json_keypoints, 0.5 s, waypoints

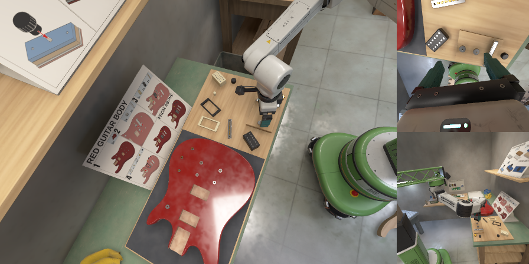R 655 -162 989, 0 0 -100, -12 -99 0, 94. Base. Camera 804 160 1678, 13 -37 -92, -98 8 -18
{"arm": {"points": [655.7, -162.3, 1108.9, 662.2, -105.5, 989.0, 648.6, -218.7, 988.9]}, "base": [0.0, 0.0, 0.000]}

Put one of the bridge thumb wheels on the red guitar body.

{"arm": {"points": [655.1, -162.7, 1053.1, 658.0, -136.4, 933.2, 651.7, -188.6, 933.1]}, "base": [0.5, 0.2, 0.001]}
